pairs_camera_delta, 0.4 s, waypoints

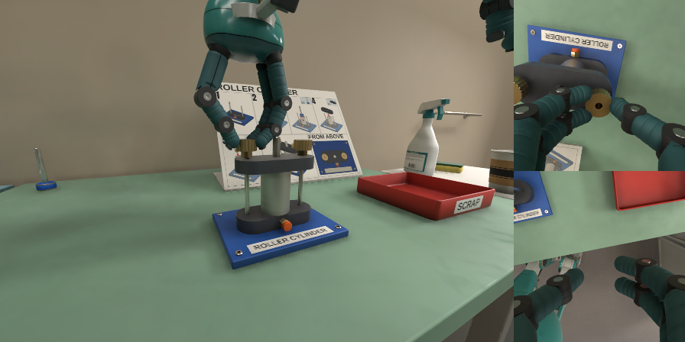R 246 -138 175, -1 97 23, 97 -5 24, 29, tips 0 -24 146, 12 22 146, -12 22 146. L -13 -43 229, -1 98 22, -88 10 -47, 15, tips 0 18 145, 12 -15 146, -12 -14 145. Base. Head 1 13. Camera 141, 0 -98 -22

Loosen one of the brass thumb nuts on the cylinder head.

R: position x=+0 y=+0 z=+0 grip=+1 thumb thumb_x=+0 thumb_y=+0 thumb_z=+0 index index_x=+0 index_y=+0 index_z=+0 middle middle_x=+0 middle_y=+0 middle_z=+0 | L: position x=+1 y=-1 z=+0 rotation rx=+0.6 ry=-50.4 rz=-11.4 grip=-15 thumb thumb_x=+0 thumb_y=-19 thumb_z=-9 index index_x=+0 index_y=+14 index_z=-6 middle middle_x=+0 middle_y=+12 middle_z=-5 | base forward=+0 left=+0 turn_left=+0.0
